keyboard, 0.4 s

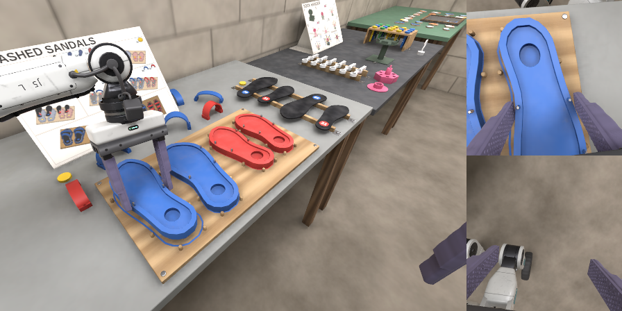R 332 316 104, 0 100 0, 96 0 -26, 128. L -183 380 308, 9 96 -28, -70 -14 -70, 84. Base. Camera 436, 0 66 75, 100 0 0

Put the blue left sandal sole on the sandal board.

L> d4 f17 x9
